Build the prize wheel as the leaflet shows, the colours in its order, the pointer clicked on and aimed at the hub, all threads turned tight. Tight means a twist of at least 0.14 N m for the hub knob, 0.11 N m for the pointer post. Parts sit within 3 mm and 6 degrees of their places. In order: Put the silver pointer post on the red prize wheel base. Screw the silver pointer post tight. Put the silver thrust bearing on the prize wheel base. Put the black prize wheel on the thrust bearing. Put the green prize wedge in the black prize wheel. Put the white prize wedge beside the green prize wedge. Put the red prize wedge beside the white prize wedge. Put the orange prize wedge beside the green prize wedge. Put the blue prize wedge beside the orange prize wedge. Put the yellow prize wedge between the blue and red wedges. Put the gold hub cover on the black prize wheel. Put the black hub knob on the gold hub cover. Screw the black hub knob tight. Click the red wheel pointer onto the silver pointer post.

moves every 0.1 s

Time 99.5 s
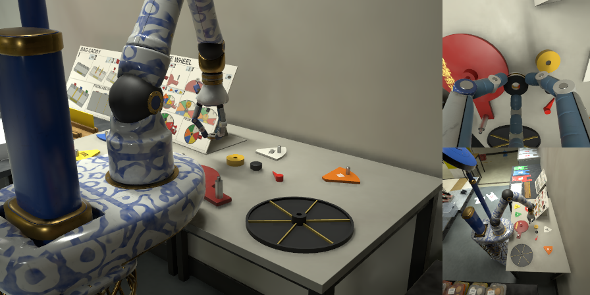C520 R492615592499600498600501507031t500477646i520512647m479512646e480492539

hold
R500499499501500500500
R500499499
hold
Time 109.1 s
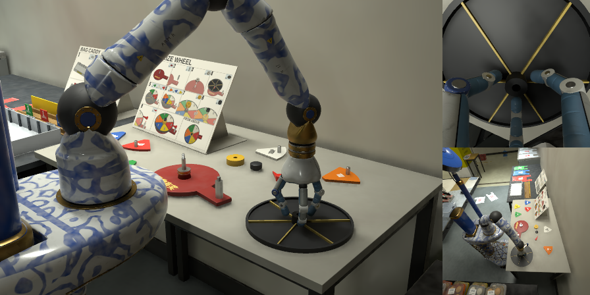C520 R545636509499600501587501451049t500468647i528516647m472516647e500508494

R500503500m499500500
R500501500
hold
hold
Rt500503500i497498500m503498500
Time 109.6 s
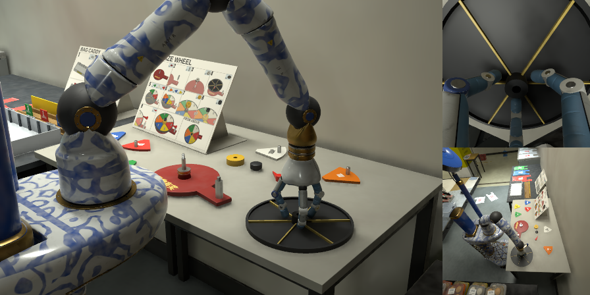C520 R545637509499600501587501451050t500467647i528517647m471516647e500508495

Rt500505500i495497500m505497500
Rt500505500
Rt500505500i495497500m505497500
Rt500505500i495497500m505497500
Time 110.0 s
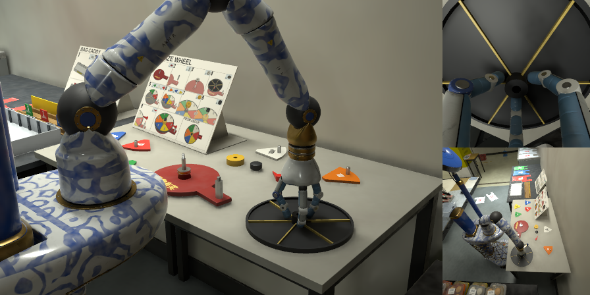C520 R545637509499600501587501451039t500472647i523514647m476514647e500508495

Rt500505500i495497500m505497500
Rt500505500i495497500m505497500
Rt500505500i495497500m505497500
Rt500504498i495497497m506497497
Rt500511495i486491492m515492492
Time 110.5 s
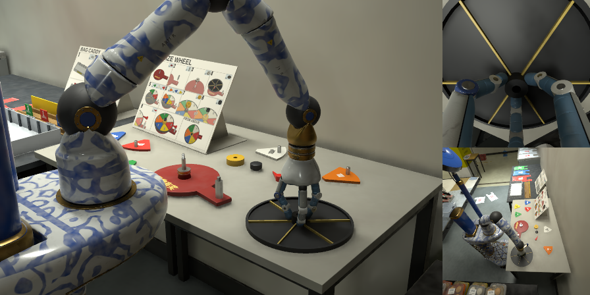C520 R545637509499600501587501451029t500477647i519511648m481511648e500508495

Rt500517491i477487486m523487486
Rt500519491i476486485m524486485
R500498500
R500490500
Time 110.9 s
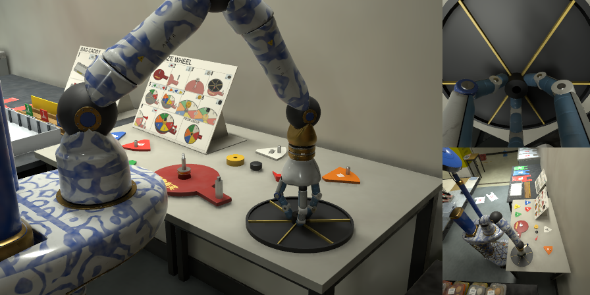C520 R545636509499600501587501451026t500478646i518510646m482510646e500508495

R499480501500499500500
R493465505500496500500
R487453511500494500500
R476454521500492500500
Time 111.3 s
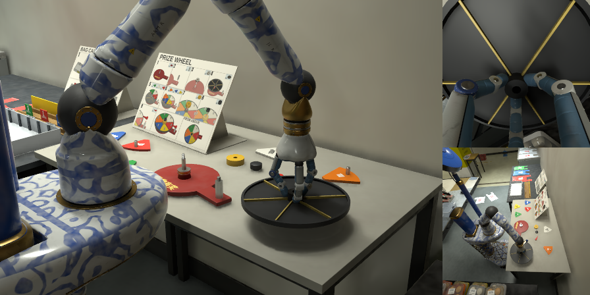C520 R541621512500600501590501457026t500479646i518511646m482510646e492499493

R467462529500490500500
R460472535499489501500
R456480538499489501500
R454488540500488501500
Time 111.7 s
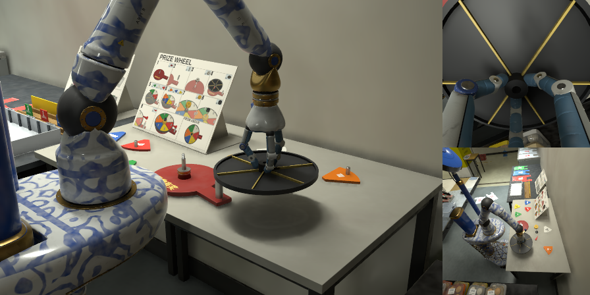C520 R523610527500600500596500473026t500478646i518510646m482510646e477490496

R454493540501488501500
R454496539500487501500
R454497540500487500500
R454498541500488500500e488498510
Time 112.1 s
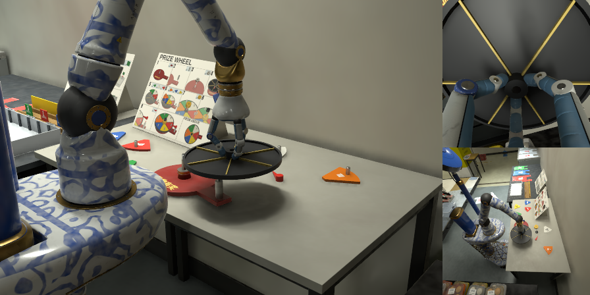C520 R503609543500600500600500491026t500478646i518510646m482510646e467487500

R454499540500488501500e490500511
R454499539501489501500
R454499540501489501500
R456501538501490501500
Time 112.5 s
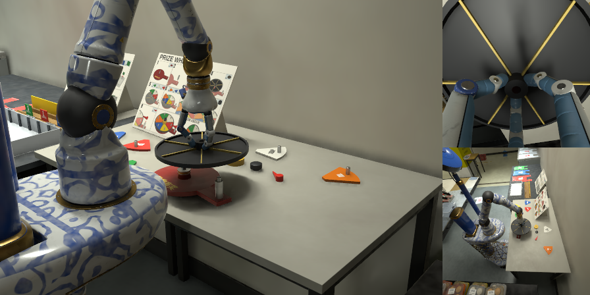C520 R483609560500600500600500508026t500478646i518510646m482510646e463488506

R460503534500492501500
R471505525500495500500
R483507515501497500500
R493505506
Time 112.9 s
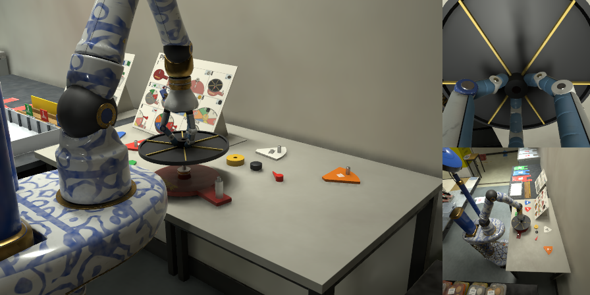C520 R472612569500600500599500515026t500478646i518510646m482510646e460490514

hold
hold
hold
R500500499
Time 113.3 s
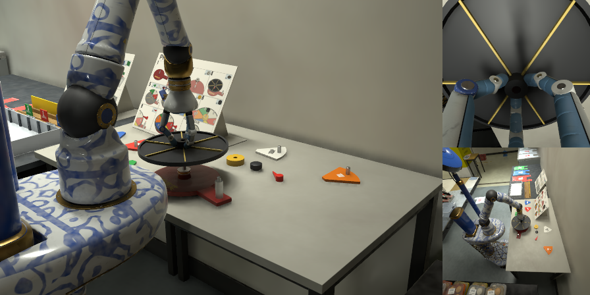C520 R472612569500600500599500515026t500478646i518510646m482510646e460491514

R500501497
R500503497500499500500
R501504498
R500504499
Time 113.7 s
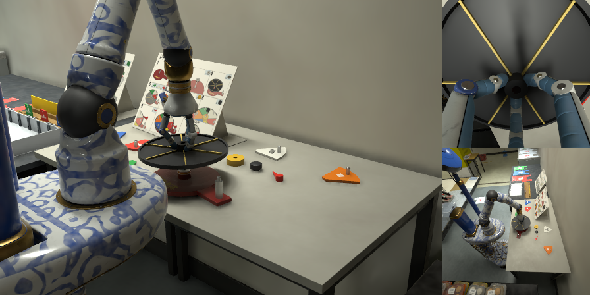C520 R472614568500600500599500516026t500478646i518510646m482510646e460491515

R500504500
R500504500
R500505500
R500505500
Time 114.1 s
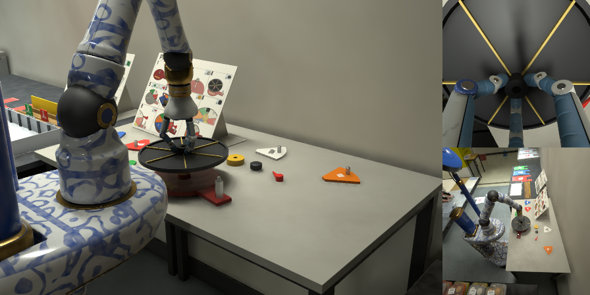C520 R472617568500600500599500516026t500478646i518510646m482510646e461492516

R500504500i476488486m524488485
R500504500
R500504499
R500505499
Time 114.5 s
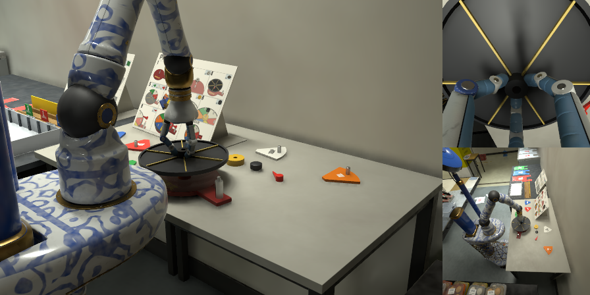C520 R472619568500600500599500516026t500479646i518511646m482510646e462493518

R500505500
R500505500
R500504500
R500504499
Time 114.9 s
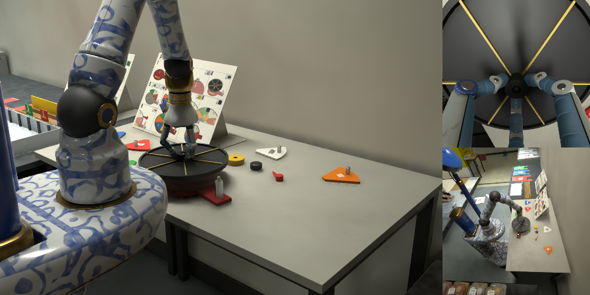C520 R472622568499600500599501516026t500479646i518511646m482510646e462494519

R500504500
R500505500
R500505499
R500504499
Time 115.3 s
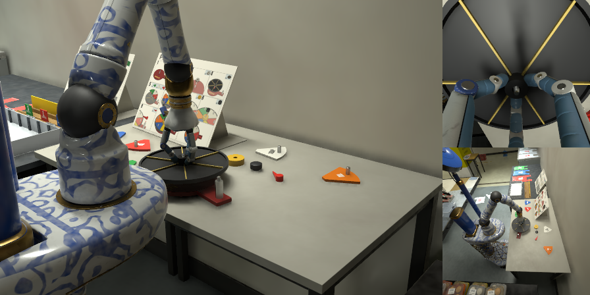C520 R472624568499600500599501516026t500479646i518511646m482510646e463496521

R500504500
R500504500
R500505500
R500505499
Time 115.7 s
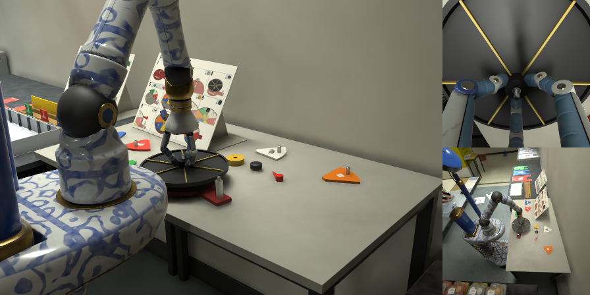C520 R472627568499600500599500516026t500479646i518511646m482510646e463497523

R500504500
R500502500
R500499500
hold
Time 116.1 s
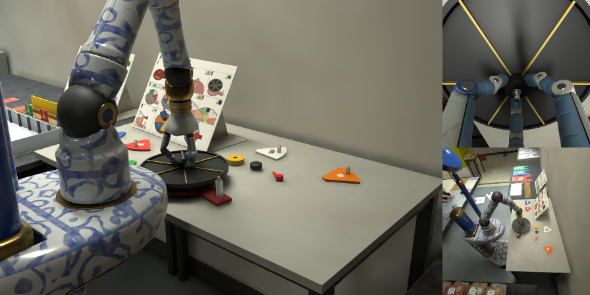C520 R472627568499600500599500516026t500479646i518511646m482511646e463497523

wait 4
Rt500512495i484491492m516491492
R501499500t500503499i496498499m504498499
R501498500t500499500i501500500m499500500
R500496500t500499500i501501500m499501500
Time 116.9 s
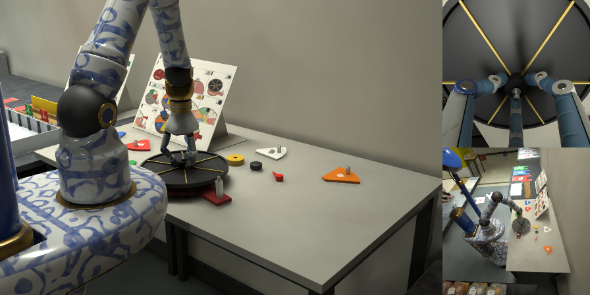C520 R472627568499600500599500516030t500477646i520511647m480511647e464497523

R500491500t500499499i501501499m499501499
R499483500501497501500t500498499i501501499m499501499
R495469501504487502500t500493500i506504500m494504500
R488459504507476503500t500492500i508505500m492505500
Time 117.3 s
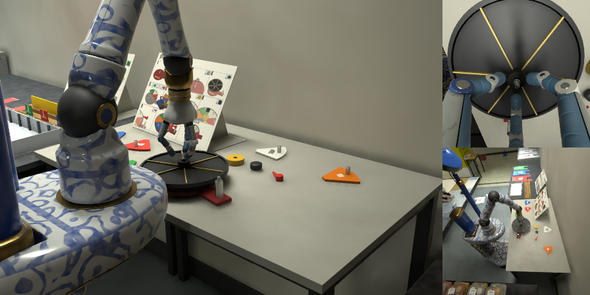C520 R470617569497600504596501529039t500472646i523514646m477514646e463493517

R472467511510467504500
R458483519512462504500t500497500i504502500
R451494522511459503500
R450499522511458502500
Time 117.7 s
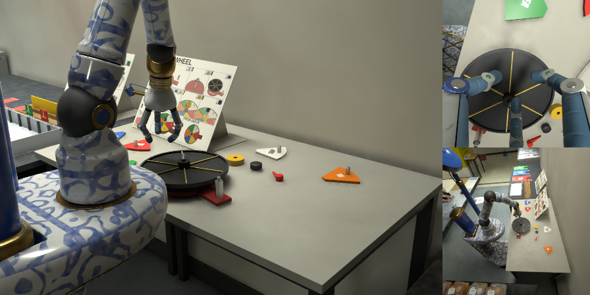C520 R452610576487598516565496576049t500468646i528517646m472517646e462489510

R450501522510457502500
R450504523508456502500
R449509524506456503500
R450516523505457504500
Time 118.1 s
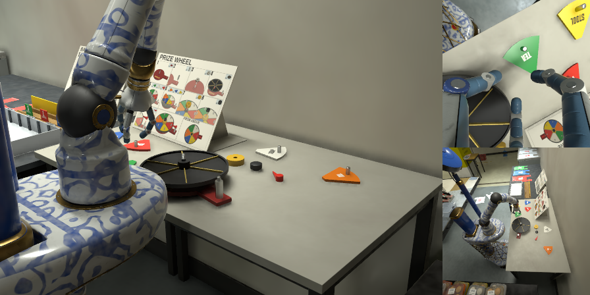C520 R430612586474596513506488599049t500468646i528517646m471517646e467496519

R457528520504461505500
R468537515504467505500e519547540
R481533508503478504500e516539529
R492523503502488502500
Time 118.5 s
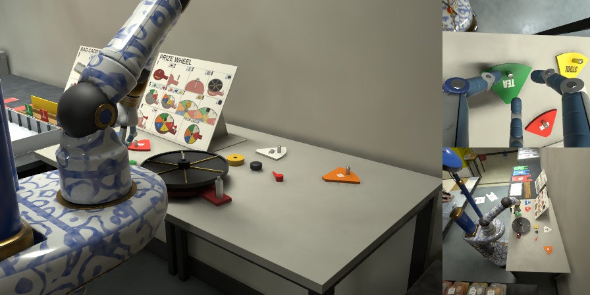C520 R418625591464593504466483593049t500468646i528517646m471517646e474513535

R498512500501495501500
hold
hold
hold
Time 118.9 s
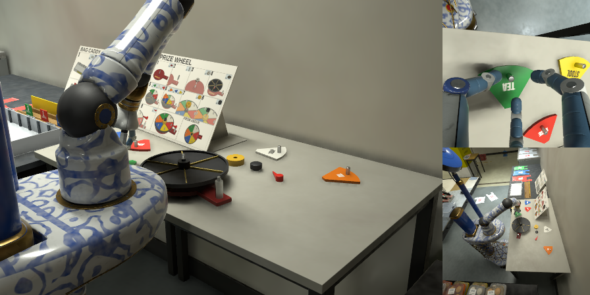C520 R418627591464593504464482592049t500468646i528517646m471517646e475516537

R500505499500500501500t500504500i496497500m504497500
R500511499t500510500i491494500m509495500
R501515499501499501500t500511500i491494500m510494500
R500515499t500502500i496498499m504498499
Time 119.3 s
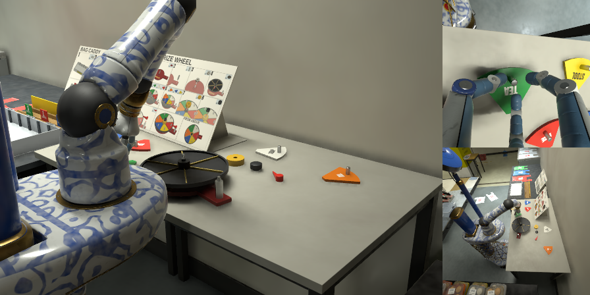C520 R418632590462592504463481591031t500477646i520512646m479512646e476519538

R500513499t500508497i488494495m511493495
R500510499t500500501i499500500m501500500
R500505500t500507498i492495497m508496497
Rt500498502i503502503m497502503
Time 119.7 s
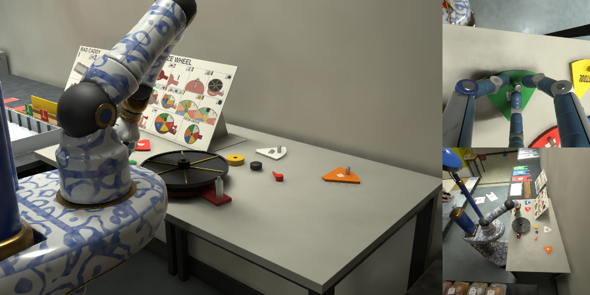C520 R418635590462592504463481591019t500481645i514508644m485509644e476521540

Rt500503499i497498499m502498499
Rt500509496i490494495m510494495
Rt500501501i500500501m499500501
Rt500500502i505503503m499501503
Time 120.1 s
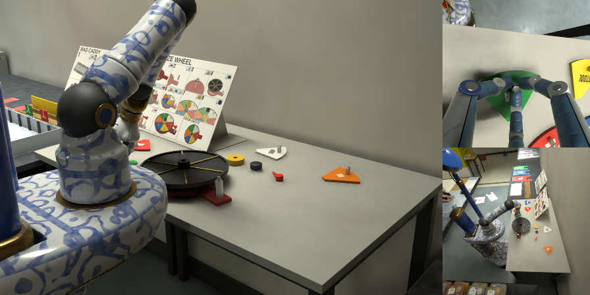C520 R418635590462592504463481591013t500484645i512507644m487507644e476521540

Rt500496502i504502503m496502503
Rt500503498i495497498m504498498
Rt500507497i489493495m510494495
Rt500503501i498499501m502499501
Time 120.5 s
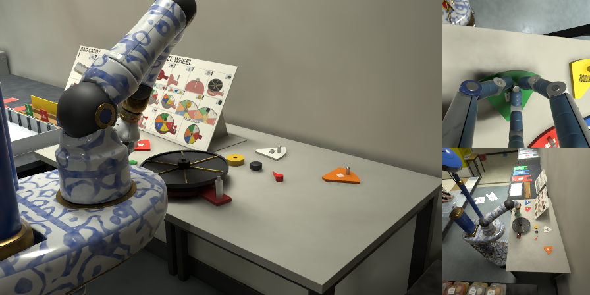C520 R418635590462592504463481591009t500486645i510505644m489506644e476521540

Rt500496502i504502502m496502502
Rt500499500i500501500m499500500
Rt500505498i492496497m507496497
Rt500509497i489494495m511494495
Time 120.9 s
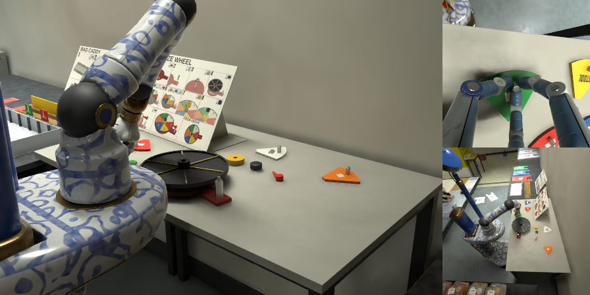C520 R418635590462592504463481591009t500486645i509506645m489506645e476521540

Rt500498501i503501502m497502502
Rt500499500i500500499m500501500
Rt500503498i496497497m504497497
Rt500507497i491495495m509495495
R500498500t500505498i494496497m506496497
R500491500500501500500
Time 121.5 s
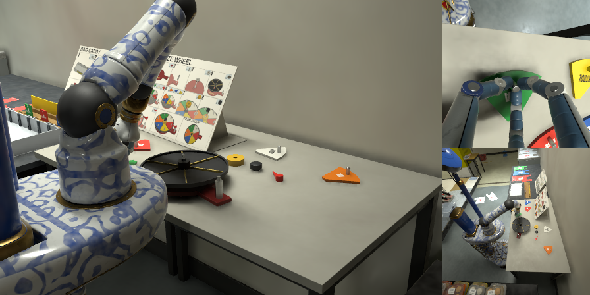C520 R418635590462592504463481591008t500486645i509505644m490506645e476521540

R501481500500505500500
R504465499500519499500
R509453499500533498500m506497497
R518453498500541497500i497498498m505497497
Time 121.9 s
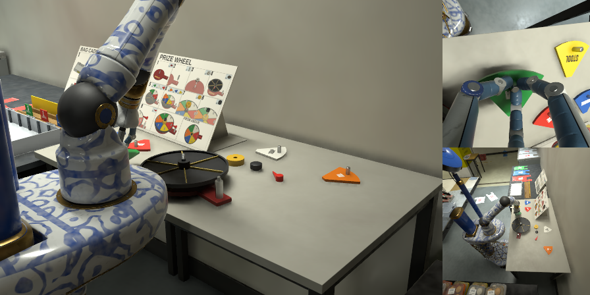C520 R420621590466593514489481598008t500486645i508505644m489506645e471507531

R526461499499544497500t500505498i496498498m506497497
R532470500499546498500i495497497m507496496
R536478500499546498500t500506497
R538486500498546498500
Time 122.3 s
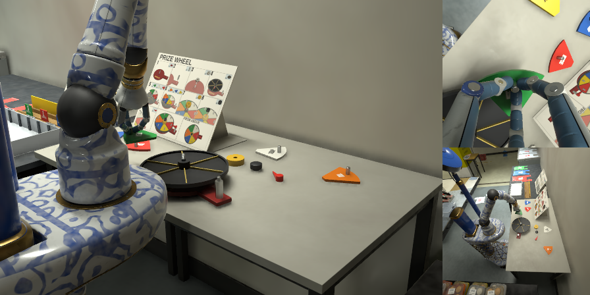C520 R434608591485594530552482583008t500486645i508505644m489506645e456491517

R538491501497547498500m507495496
R538495501497547498500
R539497501497546498500
R541498502497546498500e484505512
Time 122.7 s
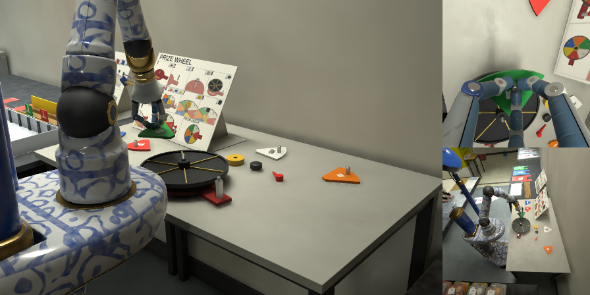C520 R449606591504596529591484539008t500486645i508505644m489506645e444489516

R542501502496546499500e489509517
R544504502496547499500e493513522
R545508502497546500500e497517526
R544517501497544500500e501523532
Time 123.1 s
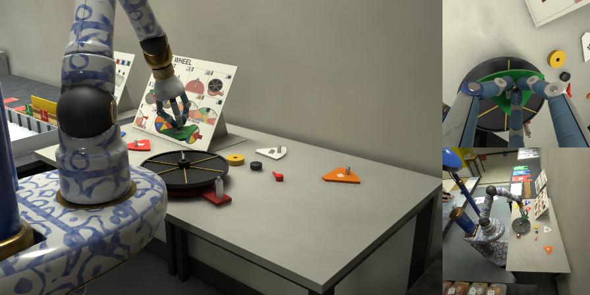C520 R470607592521597512592485464008t500486645i508505644m489506645e441494524

R539526501497540500500
R525527501498530500500
R511521500500518500500
R503511499500508500500
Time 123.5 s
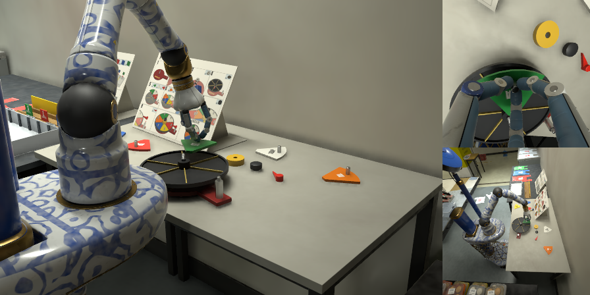C520 R481617592522598499567484427008t500486645i508505644m489506645e443503536

hold
hold
hold
R500505498502502499500
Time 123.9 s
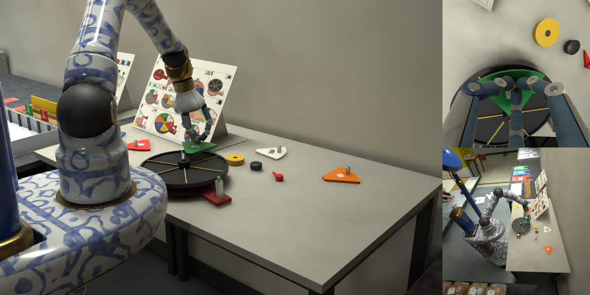C520 R481618592522597499566484426008t500486645i508505644m489506645e443504537

R501510497503504499500
R500511498502503500500
R500509499501502500500
R500507499
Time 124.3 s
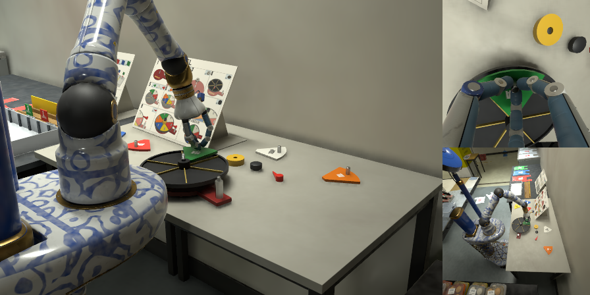C520 R481623592523597500562486423008t500486645i508505644m489506645e442506538

R500505498
R499503498
R499502498499500501500
R499501498497500501500
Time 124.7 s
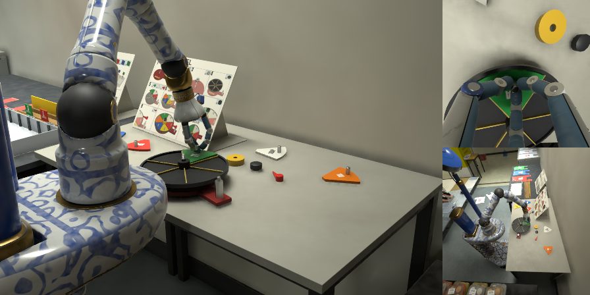C520 R481625591522597499562485423008t500486645i508505644m489506645e442506539

R500501498497500501500
R500502499497500501500
R500503500497500502500
R500502501
